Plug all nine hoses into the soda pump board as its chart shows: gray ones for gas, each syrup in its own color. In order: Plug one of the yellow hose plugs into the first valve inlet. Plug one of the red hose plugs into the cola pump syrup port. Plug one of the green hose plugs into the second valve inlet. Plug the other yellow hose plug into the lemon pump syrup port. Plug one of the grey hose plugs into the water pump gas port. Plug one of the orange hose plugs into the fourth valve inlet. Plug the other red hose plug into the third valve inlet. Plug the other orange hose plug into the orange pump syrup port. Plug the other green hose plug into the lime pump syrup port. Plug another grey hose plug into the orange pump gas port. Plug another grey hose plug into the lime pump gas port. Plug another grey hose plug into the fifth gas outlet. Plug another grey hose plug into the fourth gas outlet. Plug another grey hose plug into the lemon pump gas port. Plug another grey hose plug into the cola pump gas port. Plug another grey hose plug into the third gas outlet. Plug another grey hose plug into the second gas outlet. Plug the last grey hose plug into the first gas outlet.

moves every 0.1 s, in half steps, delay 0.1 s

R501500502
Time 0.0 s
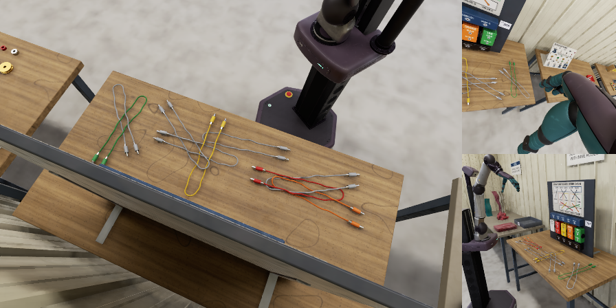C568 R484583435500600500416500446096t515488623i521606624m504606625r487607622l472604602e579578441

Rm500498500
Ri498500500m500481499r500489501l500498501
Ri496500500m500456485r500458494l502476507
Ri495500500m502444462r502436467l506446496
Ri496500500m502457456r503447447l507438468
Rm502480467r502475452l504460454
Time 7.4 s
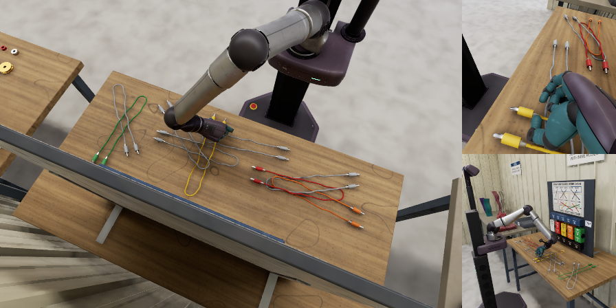C568 R490743374518588544592500461013t517527606i517566608m506543574r490540566l478539560e510633370

R512536516500502500500
R510526505
R512516500
hold
R506502499
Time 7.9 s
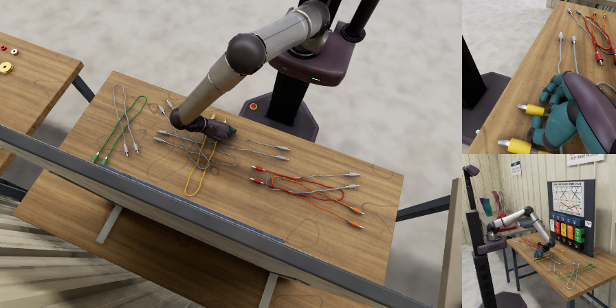C568 R493749376518588544592501460013t517527606i517566608m506543574r490540566l478539560e509636370

R503500501
hold
hold
Rt500501500i500501500
Rt500505500i500495500
hold
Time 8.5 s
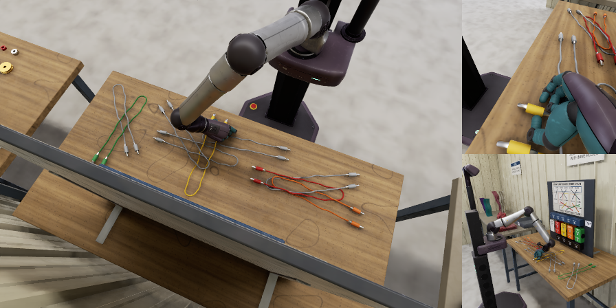C568 R493750376518588544592501460013t517527606i517566608m506543574r490540566l478539560e509636370

hold
Rt500498500i501495500
Ri501495500
Ri501495500
Ri501495500
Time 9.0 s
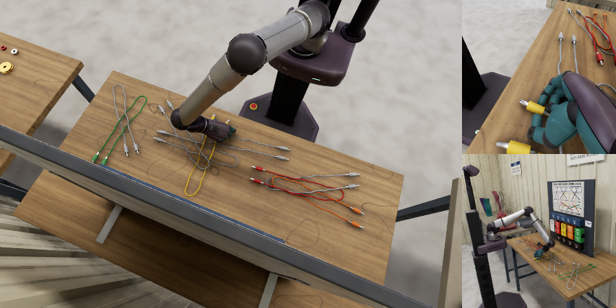C568 R493750376518588544592501460007t518529606i519559608m506543574r490540566l478539560e509636370

Ri500495500
Ri500499500
Rt500505498i500496497m500500499r500500499l501500499
Rt501510497i502493495m500500497r500500497l501500497
Rt501513495i502490493
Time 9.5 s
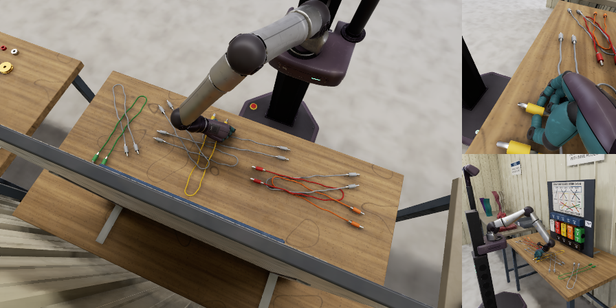C568 R493750376518588544592501460005t518529606i519555608m506543574r490540566l479539559e509636370

Rt500507497i501493496m500500497r500500497
Rt500506497m500500497r500500497l501500498
Rm500500497l501500498
Rt500504497m500500497r500500497l500500498
Rt500502498i501494497m500500497r500500497l500500498
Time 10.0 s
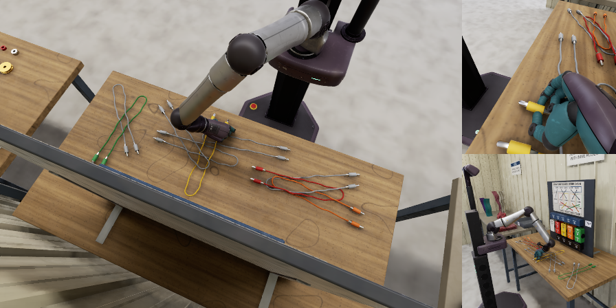C568 R493750376518588544592500460002t518533606i518557608m506543569r490540561l479539555e509636370

Rm500500497l500500498
R501496502t500503498i502492496m500500497r500501497l500501498
R501478502t500506496i502489494
R501456502500504500500t500507496m500501498l500501499
R500436500500520500500m500501498r500501499l500501499e511452517
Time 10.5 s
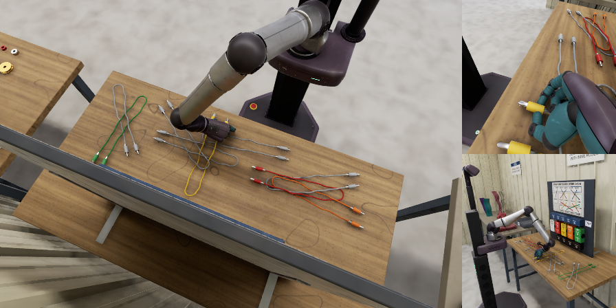C568 R493748376519588544592500460002t518533606i518557608m506544565r490541558l479540552e509635370

R502426499500540500500l500501499e507442526
R511434488500560500500e507438533
R525446472498574501500r499501499l500501499e510440534
R539464457498580501500e515446528
R544474446500582500500r499501499e524446523
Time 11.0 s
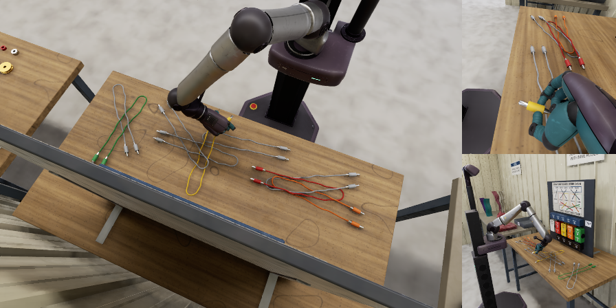C568 R497734372533588533570501428002t518533606i518557608m506545563r490542556l478542551e511623376

R551480442500582500500t501508495i503486492e529446520
R552482439498582501500t501510494i503484490e538444519
R552484439498582501500t502513493i504483489r500501500e542444518
R549484439498582501500t501515491i504481487e547446518
R540486435498582501500t502517490i504480486e547452515
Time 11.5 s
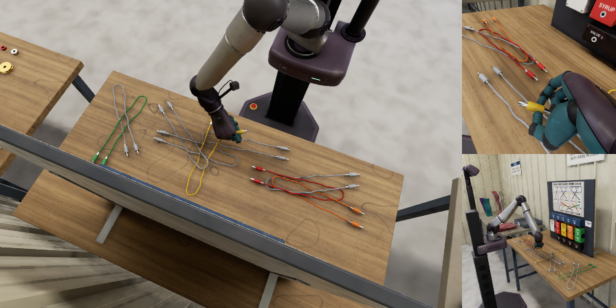C568 R508730357546589507513501401002t518533606i519557608m506545563r490543556l478542551e519610380

R529490433499582503500i505479485e549458510
R515494429501582502500m500501500e548468501
R503496425501582502500e551476491
R495498421498582501500e558486480
R491500421499582503500e573494466
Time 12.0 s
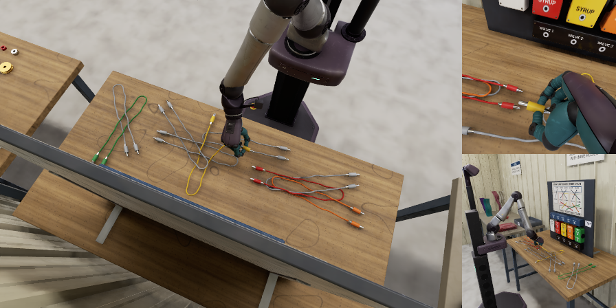C568 R512728340541589479452501413002t518534606i518556608m506545563r490543556l478542551e529601382

R490500419499584503500
R492500423501580502500e615512439
R494502438501566502500e646530425
R495500451501550502500e667548424
R495498458499538503500e669560434
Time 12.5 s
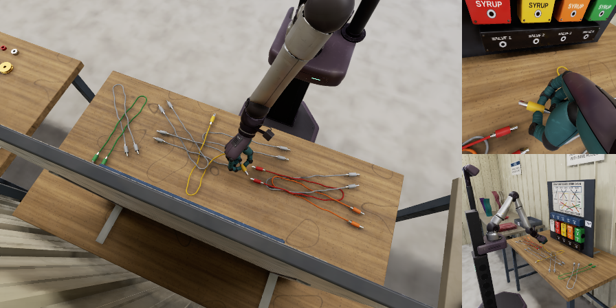C568 R510729324522589461411502454002t518534606i518556608m506545563r490543556l478542551e550602371

R495494458498534504500e650564453
R494496457498536504500e634566465
R493496443499552503500e628572474
R489498426501566502500t501515492i504481487
R488500413499578503500t502516491i505480486
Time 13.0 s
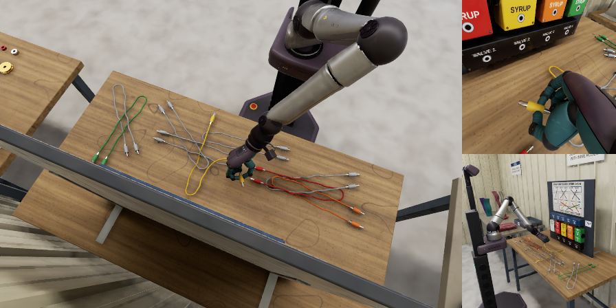C568 R508729313508589456401501486002t518534606i518556608m506545563r490543556l478542551e582615361

R485504405499578503500t502517490i505479485
R480514400499564503500e472552463
R473522401501544502500e432544460
R469526416501522502500e423538463
R472522437e435532472
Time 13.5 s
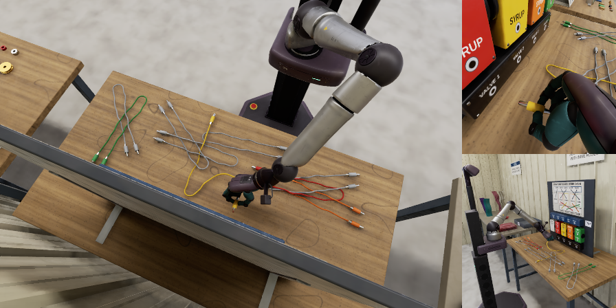C568 R503732291485589458406500534002t518534606i518556608m506545563r490543556l478542551e585627355

R483512466
R493504485t501513493i504483488m500500499r500500499
Rt501508496i503486492m500500498r500501498l500500499
Rt500505497i502489493m500500499r500501499
hold
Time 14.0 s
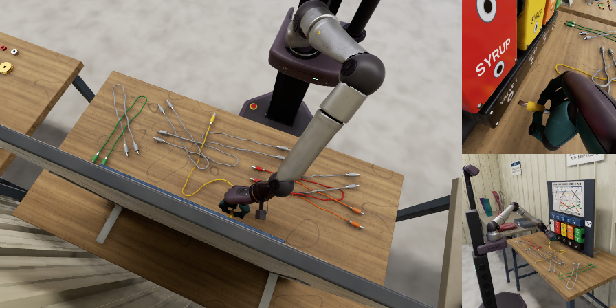C568 R500735285484589458406499535003t518533606i518557609m506545562r490544555l478542550e577631351

Rr500500501l501500501
hold
R498498504
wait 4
R498494497499508498500
R496490490499514498500e481504496
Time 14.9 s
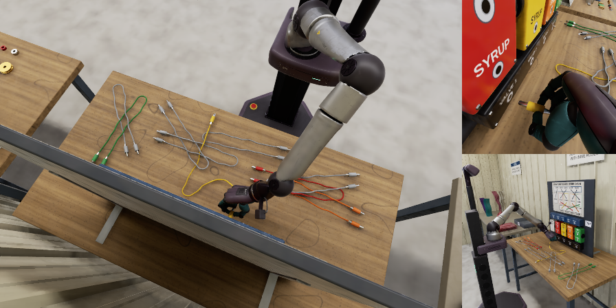C568 R500735285484589458406499535003t518533606i518557608m506545562r490544556l478542551e577631351

R494492487499514498500e476504496
R494496487e475502497
R494498490e476502496
R494498490e479502497
R495498492e480502498
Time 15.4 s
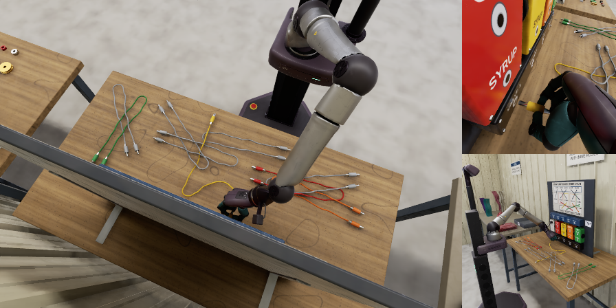C568 R499734282482589459409500542003t518533606i518557608m506545562r490544556l478542551e572632351

R494498494e483502499
Re488500500
Rt501507497i503487492m500500501
R499498498t501509495i503485490
Rt502511494i504483489
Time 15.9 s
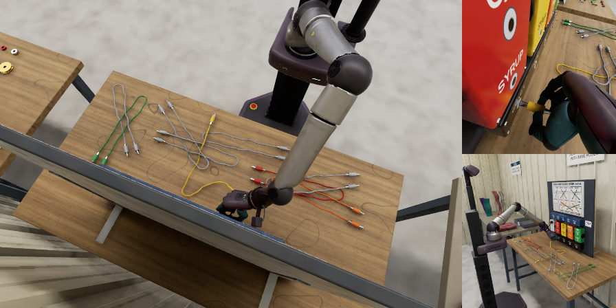C568 R498733281482589459409500542003t518533606i518557608m506545562r490544556l478542551e569631350

Rt502513492i504482487
Rt502516491i505479485
R496498498t502517490i505479484
R497498495e487500499
Rt502517491e487500499
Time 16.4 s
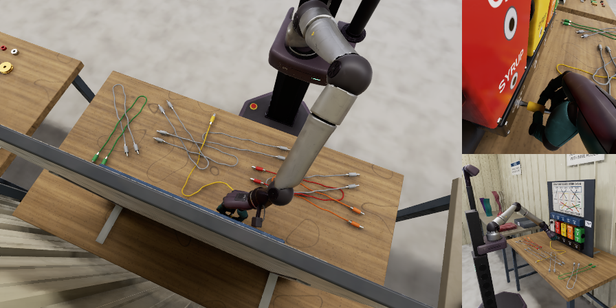C568 R498734281482589459409500542002t518534606i519556608m506545563r490544556l478542551e569632350

hold
hold
hold
R499498503
R504498510e496490505
R506498513e494488506
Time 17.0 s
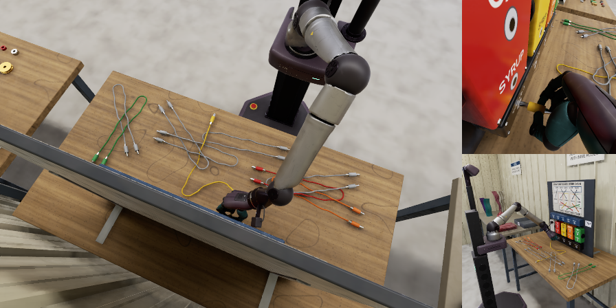C568 R498734281481589459409500542002t517534606i519557608m506545563r490544556l478542551e568631350

R505498516t503515491i505480486e494488506
R503496512t502511494i504484489m500500499r500500499l500500499e495492503
Rt501506497i503488493e497496502
Rt500505497
hold
